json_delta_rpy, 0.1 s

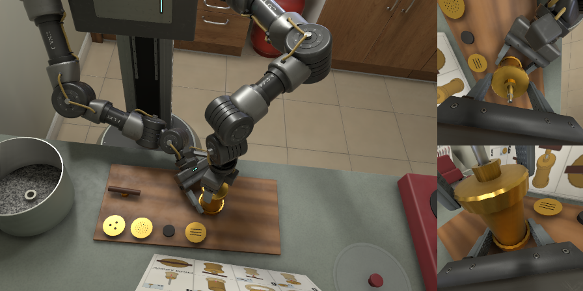R 566 249 26, 71 56 -43, 61 -79 0, 73. L 567 250 122, 0 0 -100, -86 51 0, 73. Base. Camera 1007 140 980, -55 12 -82, 2 99 13

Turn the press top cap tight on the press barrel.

{"right": {"grip": 0.58}, "left": {"position": {"x": 0.1, "y": 0.2, "z": -0.3}, "rotation": {"roll": 0.0, "pitch": 0.0, "yaw": -0.4}, "grip": 0.58}}
